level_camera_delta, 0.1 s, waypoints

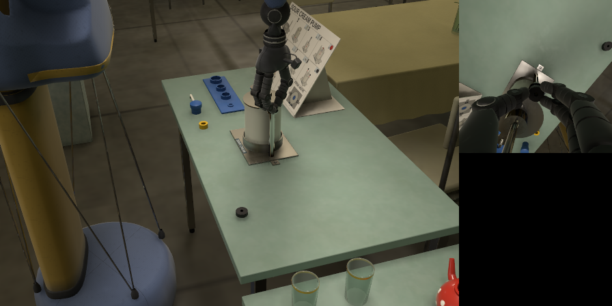R 104 689 1302, 0 100 1, -72 0 -70, 19, tips 0 -23 177, 15 18 178, -15 19 178. Base. Camera 876, -2 55 84, 100 3 0

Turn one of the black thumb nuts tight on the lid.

R499500500500590501486t500519493i500486495m500486495 B501500500
